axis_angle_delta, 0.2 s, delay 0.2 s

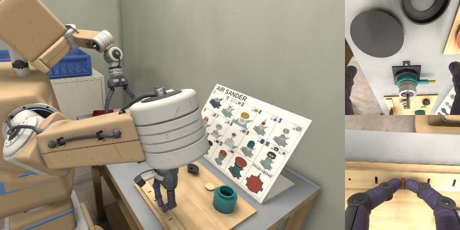R 297 -340 33, 0 1 -100, 1 100 1, 4, tips 0 -10 146, 0 11 147. L 381 154 137, 0 -34 -94, 100 -1 0, 126, tips 0 75 146, 0 -74 147. Base. Camera 39 -721 524, 53 74 -41, 83 -56 5

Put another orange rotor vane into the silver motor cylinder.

right position: 0.0 0.1 0.0; gripper: 0.0; thumb: 0.0 0.5 -0.1; index: 0.0 -0.7 -0.2
left position: 0.0 0.0 0.0; thumb: 0.0 0.0 0.0; index: 0.0 0.0 0.0
base: 0.0 0.0 0.0
